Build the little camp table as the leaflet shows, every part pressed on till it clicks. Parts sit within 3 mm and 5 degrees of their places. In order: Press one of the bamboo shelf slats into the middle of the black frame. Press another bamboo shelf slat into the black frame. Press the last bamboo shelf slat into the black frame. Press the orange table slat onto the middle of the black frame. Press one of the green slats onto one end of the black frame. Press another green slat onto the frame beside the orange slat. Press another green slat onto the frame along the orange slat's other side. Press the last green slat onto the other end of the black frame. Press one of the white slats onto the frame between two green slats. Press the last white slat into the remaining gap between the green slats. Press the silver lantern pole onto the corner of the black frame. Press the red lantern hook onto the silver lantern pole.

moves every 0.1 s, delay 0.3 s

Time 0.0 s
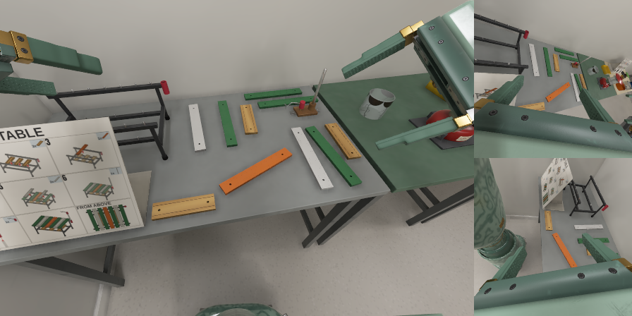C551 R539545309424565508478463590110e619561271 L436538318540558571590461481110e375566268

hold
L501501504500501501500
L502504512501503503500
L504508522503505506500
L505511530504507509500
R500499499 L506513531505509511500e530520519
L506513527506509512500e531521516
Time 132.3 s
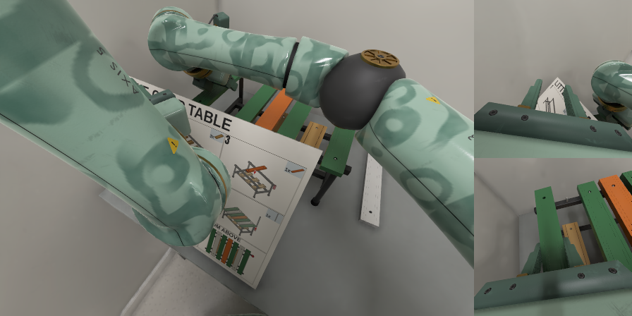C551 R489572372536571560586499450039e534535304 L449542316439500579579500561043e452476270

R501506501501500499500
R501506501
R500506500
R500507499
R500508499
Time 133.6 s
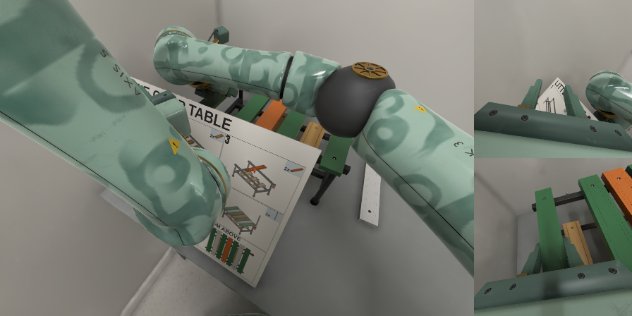C551 R489578373537569563587499450040e533539305 L449542316439499579579500561043e452477271

R500509500
R500504500
R500500500
R500497499
hold
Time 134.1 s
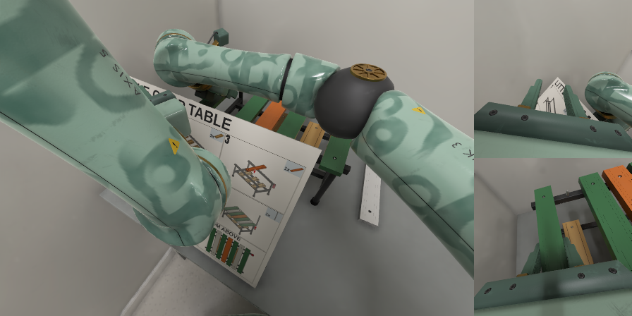C551 R489579373537569562586499450039e533539305 L449542316439499579579500561043e452476271

hold
R500496499
hold
hold
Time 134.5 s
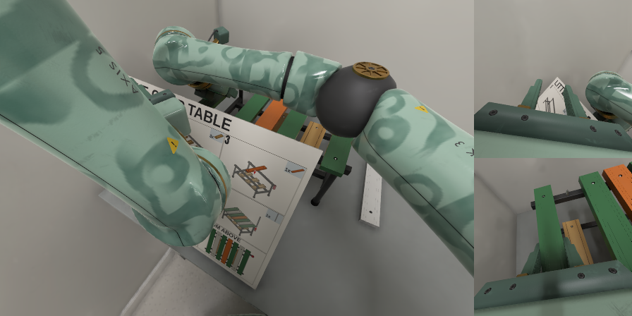C551 R489578372537570562586499450039e534539304 L449541316439500579579500561043e452476270

hold
R499499498
R500501498498499500510
R500501498499499500504
R500500499499500500500
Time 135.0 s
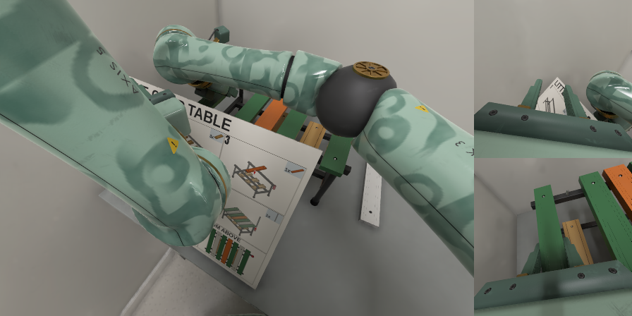C551 R490578372536570562586500449039e534539304 L449542316439500579579500561043e452476270

hold
R500500499
R500495499
R500490499
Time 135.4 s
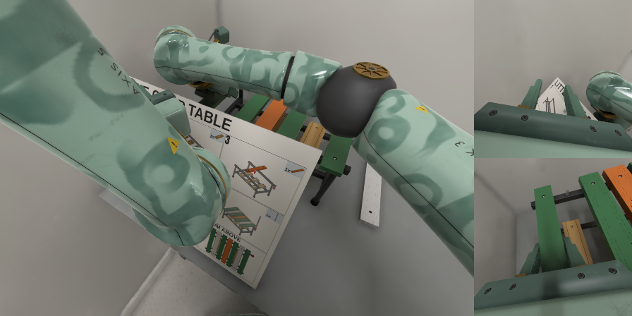C551 R489578372536570561586499450043e534539305 L449542316439499579579500561043e452476270

R500488499
R501486499500500500519
R508480497e511486502
R518476493499499500500
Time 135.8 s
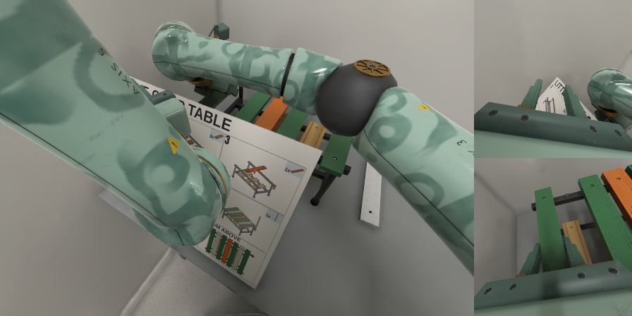C551 R489576372536571561586499450043e533538304 L449542316439499579579500561043e452476270

R532476488499499501500
R543479485499499501500
R549482483498499501500
R551486482498499501500
